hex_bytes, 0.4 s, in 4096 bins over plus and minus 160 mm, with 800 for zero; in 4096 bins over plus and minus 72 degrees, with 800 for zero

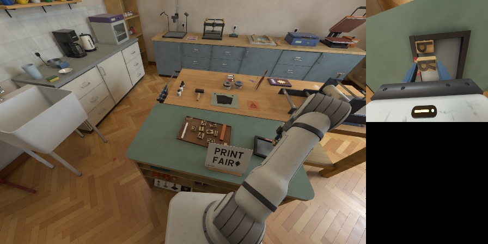R 630 704 489, 0 100 0, -40 0 -92, 49. Base. Camera 769, 0 73 69, 100 0 0

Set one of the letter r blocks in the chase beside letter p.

82580880880080080EA04800800800
